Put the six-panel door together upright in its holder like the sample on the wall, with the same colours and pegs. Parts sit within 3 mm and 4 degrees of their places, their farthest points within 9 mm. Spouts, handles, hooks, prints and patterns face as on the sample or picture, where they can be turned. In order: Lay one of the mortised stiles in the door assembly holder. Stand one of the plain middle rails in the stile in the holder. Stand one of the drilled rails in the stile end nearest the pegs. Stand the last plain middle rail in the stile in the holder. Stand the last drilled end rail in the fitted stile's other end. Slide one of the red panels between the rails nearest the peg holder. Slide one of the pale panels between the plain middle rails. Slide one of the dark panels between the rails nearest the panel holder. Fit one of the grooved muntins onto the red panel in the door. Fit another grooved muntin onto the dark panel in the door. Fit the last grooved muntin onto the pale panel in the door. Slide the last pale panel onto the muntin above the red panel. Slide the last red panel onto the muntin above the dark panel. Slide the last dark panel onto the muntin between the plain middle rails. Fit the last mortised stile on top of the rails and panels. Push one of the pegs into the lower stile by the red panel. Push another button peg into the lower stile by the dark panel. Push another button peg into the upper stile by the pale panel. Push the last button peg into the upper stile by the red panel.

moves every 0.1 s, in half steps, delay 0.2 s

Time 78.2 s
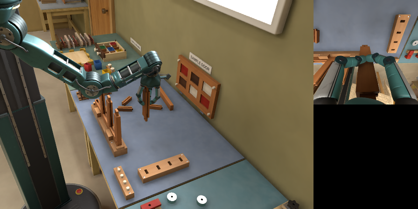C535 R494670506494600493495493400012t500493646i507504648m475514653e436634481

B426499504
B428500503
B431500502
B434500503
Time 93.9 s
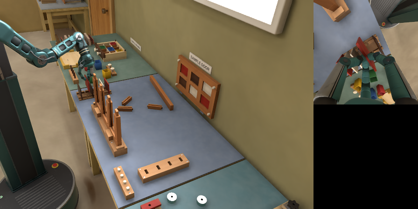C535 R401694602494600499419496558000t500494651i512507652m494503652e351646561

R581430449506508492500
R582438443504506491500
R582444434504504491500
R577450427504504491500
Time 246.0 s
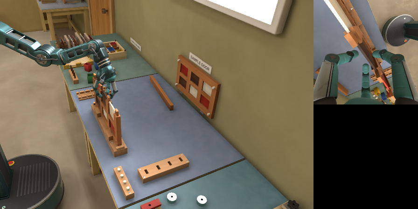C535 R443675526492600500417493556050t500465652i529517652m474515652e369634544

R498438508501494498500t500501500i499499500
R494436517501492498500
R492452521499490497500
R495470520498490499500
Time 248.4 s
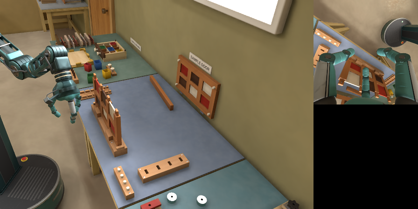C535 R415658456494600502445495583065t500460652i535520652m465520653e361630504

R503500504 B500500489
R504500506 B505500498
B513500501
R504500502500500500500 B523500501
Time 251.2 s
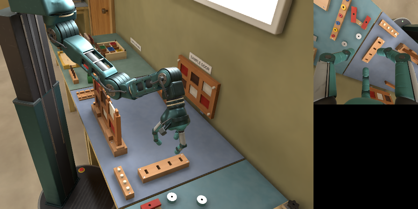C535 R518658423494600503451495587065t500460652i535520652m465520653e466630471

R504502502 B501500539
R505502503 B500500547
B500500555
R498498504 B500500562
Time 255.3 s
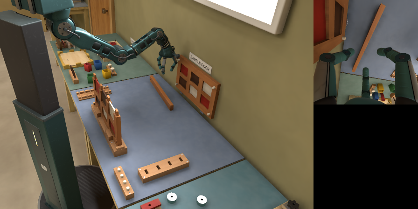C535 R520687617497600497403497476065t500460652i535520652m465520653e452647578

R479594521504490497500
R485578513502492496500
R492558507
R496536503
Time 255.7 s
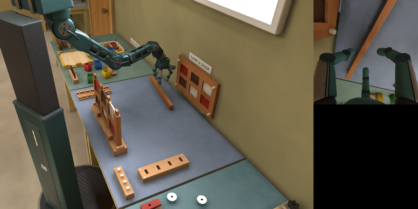C535 R515708621499600499405499468065t500460652i535520652m465520653e446653577

R499520502
R500510500
R500506500
hold
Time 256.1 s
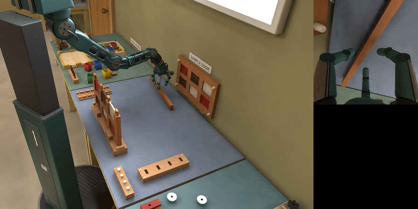C535 R514717622500600499406500467065t500460652i535520652m465520653e445654577

hold
hold
R497518496502500501500
R494536495
R494546495
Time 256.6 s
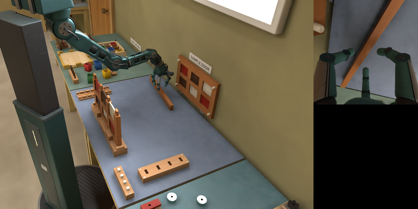C535 R514717622500600499406500467065t500460652i535520652m465520653e445654577

R496538498
R498524499
hold
hold
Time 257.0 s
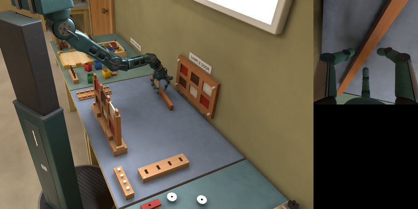C535 R513725622500600500406500467065t500460652i535520652m465520653e445655577

hold
R500500500t500505500i496498500m505497500
hold
Rt500505500i496498500
Rt500505500i496498500m505497500
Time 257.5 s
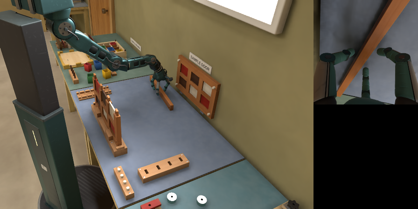C535 R513726622500600500406500467063t500460652i535520652m465520653e445654577

Rt500505500i496498500m505497500
Rt500505500i496498500
Rt500505500i496498500m505497500
Rt500505500i496498500m505497500
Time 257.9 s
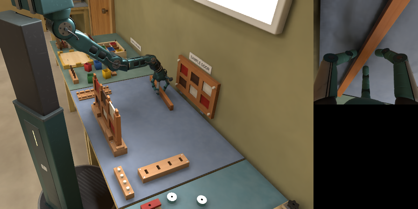C535 R513726622500600500406500467050t500467652i530517652m472516653e445654577

Rt500505500i496498500
Rt500499500i496498500m505497500
Ri496498500m505497500
Ri496498500
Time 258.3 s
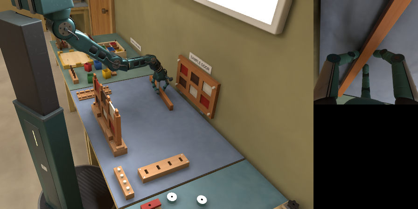C535 R513726622500600500406500467039t500473652i526515652m477513653e445654577

Ri496498500m505497500
Ri496498500m505497500
Ri496498500m505497500
Ri496498500m505497499
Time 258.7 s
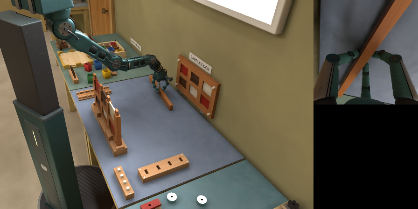C535 R513726622500600500406500467033t500471653i521512652m482511653e445654577

Ri496498500m505497499
Ri496498500m505497499
Ri496498500
Ri496498500m499500500
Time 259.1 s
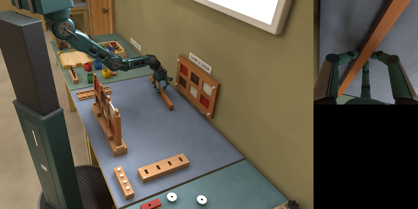C535 R513726622500600500406500467026t500470653i517510652m487508653e445654577

Ri496498500
Ri496498500
Ri496498500
Ri496497500
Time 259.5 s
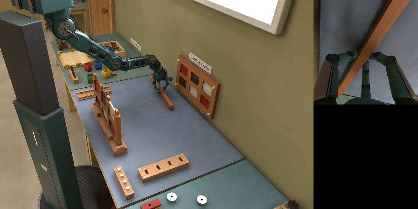C535 R513726622500600500406500467023t500470653i512507652m487507653e445654577

Ri495497500
Ri495497500
Ri494497499
Rt500507498i492495495m507496496
Rt500518493i480488484m520489487
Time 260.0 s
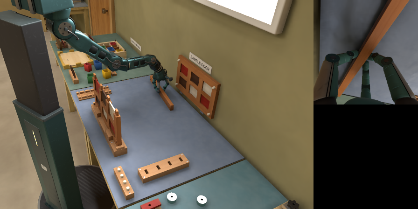C535 R513726622500600500406500467021t500469653i509505654m487507653e445654577

Rt500528487i470483473m529483477
R500494500t500530486i470483472m527485478
R500480500i471483473
R500464500t500529486
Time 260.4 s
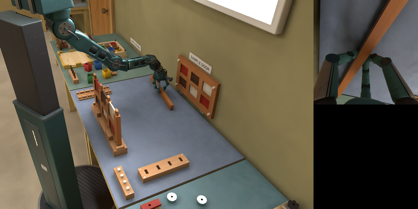C535 R513726622500600500406500467012t500470652i505503651m494503648e445654577

R500454500
R500458500
R500476500
R500492500
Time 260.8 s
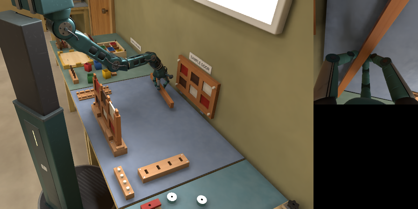C535 R513720622500600500406500467011t500470652i505503651m494503648e444656576

hold
hold
hold
R502488496
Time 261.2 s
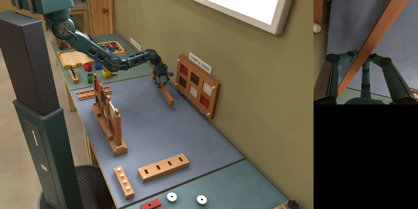C535 R513718622500600500406500467011t500471652i505503651m494503648e444656576

R507474495500502500500
R512452490
R517434488500504500500
R521414484498506499500
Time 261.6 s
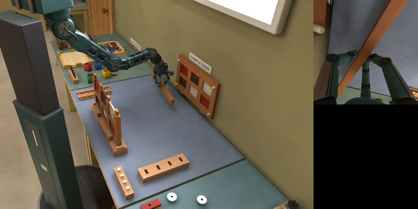C535 R514714621500600500405500467011t500471652i505503651m494503648e444656576

R524398479498508499500
R525390477500508500500
R525390477500506500500
R525388477500506500500
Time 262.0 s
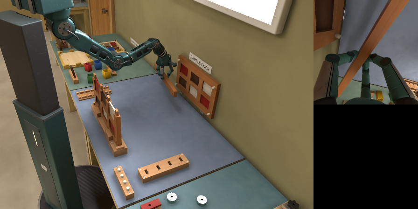C535 R518696617500600500404500471011t500471652i505503651m494503648e447653576

R523390476500506500500
R523390476500506500500
R521394477501506498500
R519404480501506498500
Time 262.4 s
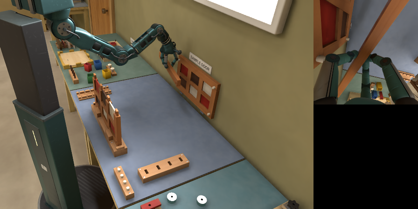C535 R523674612500600500403500476011t500471652i505503651m494503648e454645576

R513422482501506498500
R512442486
R506462492
R504482497
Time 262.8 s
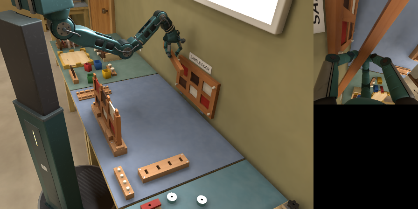C535 R527656608502600501402502480011t500471652i505503651m494503648e461636577

hold
hold
hold
R498498499 B498500501
B493500502
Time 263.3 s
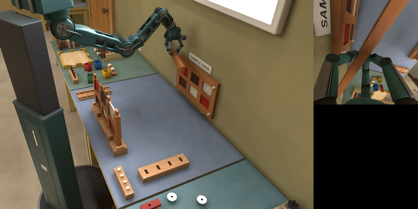C535 R528652608502600501402502480011t500471652i505503651m494503648e463633577

B484500505
B475500508
B467500511
B459500512
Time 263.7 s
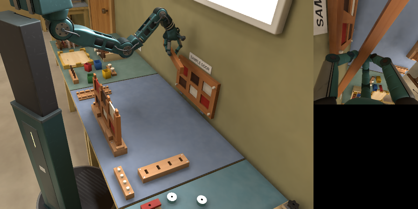C535 R525653606501600500402501479011t500471652i505503651m494503648e461633575

B452499514
B445499517
B440499518
B435499518
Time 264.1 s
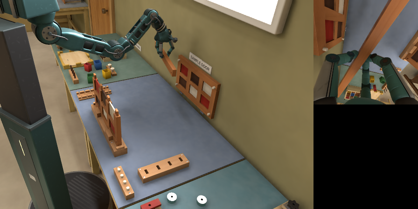C535 R512652596502600501403502475011t500471652i505503651m494503648e450633564

B430499520
B427498521
B426498522
R498498499 B426498521
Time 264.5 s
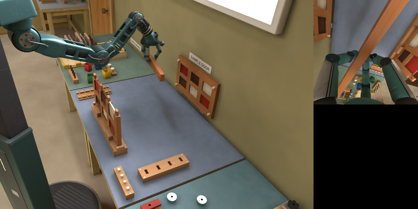C535 R493652580502600501405502470011t500471652i505503651m494503648e433633546

B425499520
B426499520
B428498521
B432498521
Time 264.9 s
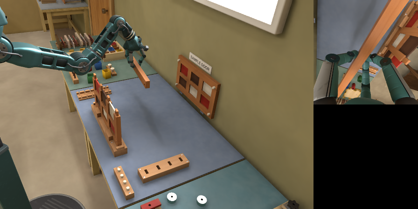C535 R472652561502600501407502464011t500471652i505503651m494503648e415633523

B436499518
B441499515
B446499516
B453499515
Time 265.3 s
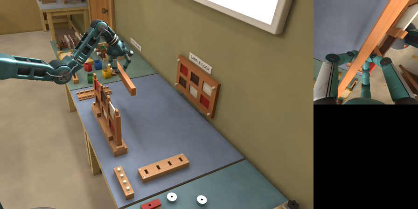C535 R455652542502600501409502459011t500471652i505503651m494503648e399633501

B461499511
R501500503 B468499508
B476500505
B485500503
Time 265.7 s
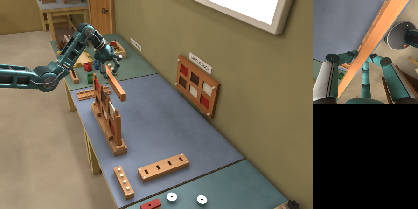C535 R443652530502600501411502455011t500471652i505503651m494503648e389633485

hold
hold
hold
hold
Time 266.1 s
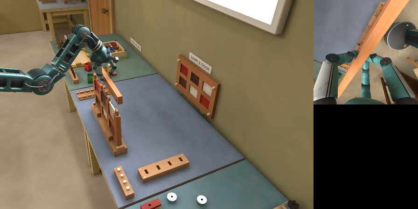C535 R441652525502600501411502455011t500471652i505503651m494503648e386633479

hold
hold
hold
hold
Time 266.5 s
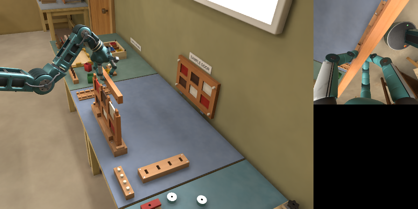C535 R441652526502600501411502455011t500471652i505503651m494503648e386633480

hold
R494500495
R484502487
R479514483
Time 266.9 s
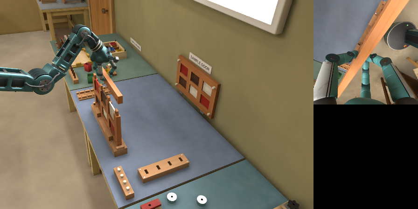C535 R441652526502600501411502454011t500471652i505503651m494503648e386633480

R481526484
R487528489
R495518497
R499510502
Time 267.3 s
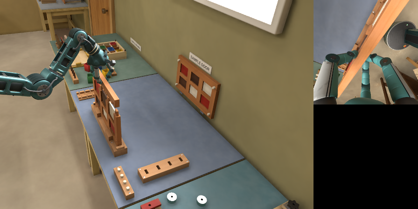C535 R437656523502600501411502454011t500471652i505503651m494503648e384638478

R500506500
hold
hold
R500500500
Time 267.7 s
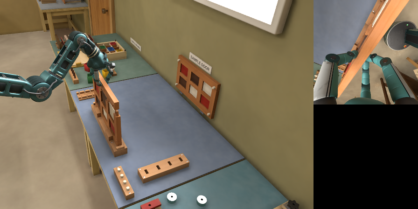C535 R437658523502600501411502454011t500471652i505503651m494503648e383640477

R500500500
R500500500
R502502501
R504506502499502497500
R503508504
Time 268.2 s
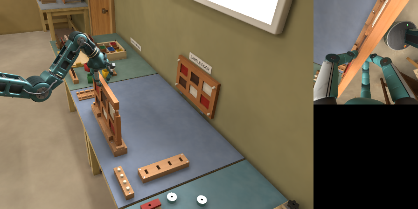C535 R437659523502600501411502455011t500471652i505503651m494503648e383641477

R503510504
R503510504
R501512503
R501512503
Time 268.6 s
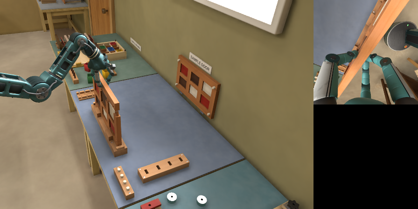C535 R438661524503600501411503455011t500471652i505503651m494503648e382641477

R500512500
R498512499
R498514499
R500514500
